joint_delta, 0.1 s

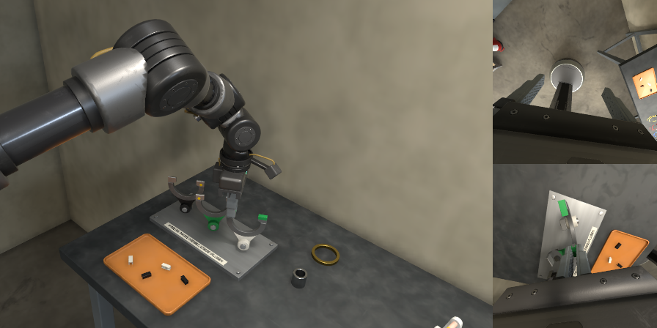R joints -49 125 -2 70 -40 38 29, 445 -709 122, 1 0 -100, -97 26 -1, 8. L joints 151 -8 -129 92 -35 58 -162, 457 -18 389, 0 0 -100, 0 -100 0, 110. Torso joints 762. Camera -307 -616 715, 84 -13 -53, -10 -99 8

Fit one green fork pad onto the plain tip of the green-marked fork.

R509502496502496504498492 L501501501502500499500500
